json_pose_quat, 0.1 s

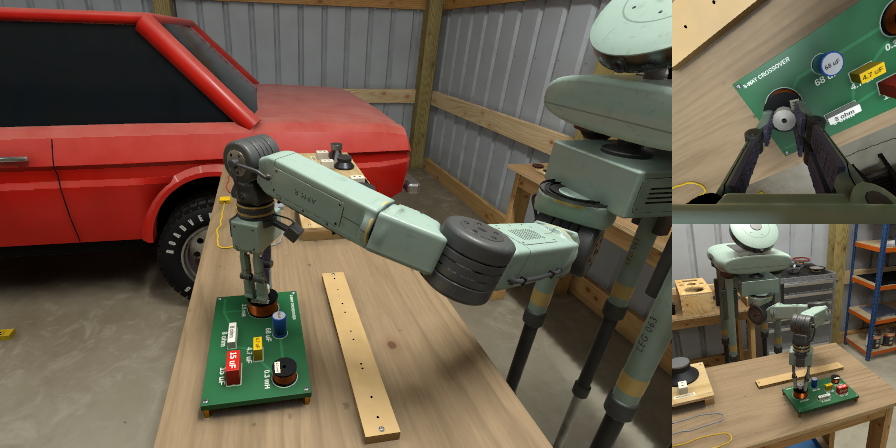R 808 -44 82, 0 0 -100, 50 87 0, 26. Base. Camera 789 582 512, -17 -88 -44, -98 17 3
{"arm": {"position": [0.808, -0.044, 0.082], "rotation": [0.002, -0.259, -0.966, -0.002], "gripper": 0.026}, "base": [0.000, 0.000, 0.000]}

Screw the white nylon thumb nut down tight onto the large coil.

{"arm": {"rotation": [0.002, -0.245, -0.970, -0.002], "gripper": 0.036}}
